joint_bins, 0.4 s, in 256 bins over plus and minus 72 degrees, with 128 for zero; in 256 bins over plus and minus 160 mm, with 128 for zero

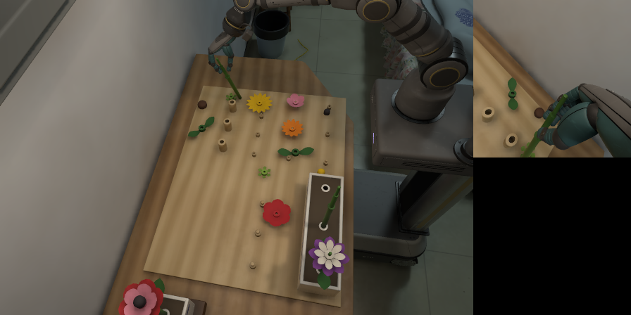R joints -1 42 -11 62 30 53 -24, 637 8 178, -16 16 -97, 98 15 -14, 13, tips 12 27 104, 18 52 105, 4 52 105. Torso joints 573. Base. Camera 415 735 878, 16 -51 -85, -98 -18 -7

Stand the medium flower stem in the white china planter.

131 131 129 124 130 132 128 41 128 128 128 128 128 128 128 128 128 128 128 128 128
